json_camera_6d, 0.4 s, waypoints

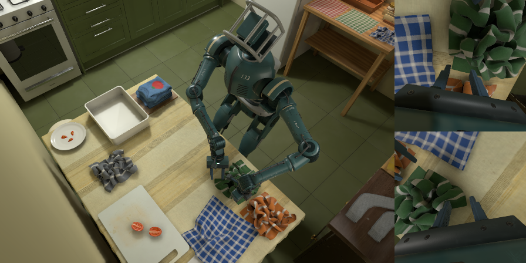R 105 238 1518, 2 86 50, -100 1 3, 44. L 214 326 1446, -1 49 87, 80 -52 30, 44. Base. Camera 2180, 1 -58 -82
{"right": {"position": [0.105, 0.238, 1.518], "rotation": [-0.020, 0.503, -0.864, -1.000, 0.010, 0.028], "gripper": 0.044}, "left": {"position": [0.214, 0.326, 1.446], "rotation": [-0.600, -0.700, 0.388, 0.800, -0.521, 0.299], "gripper": 0.044}, "base": [0.000, 0.000, 0.000]}

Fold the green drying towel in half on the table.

{"right": {"position": [0.106, 0.253, 1.541], "rotation": [-0.019, 0.502, -0.864, -1.000, 0.010, 0.028], "gripper": 0.044}, "left": {"position": [0.215, 0.349, 1.477], "rotation": [-0.601, -0.699, 0.388, 0.799, -0.521, 0.299], "gripper": 0.044}, "base": [0.000, 0.000, 0.000]}
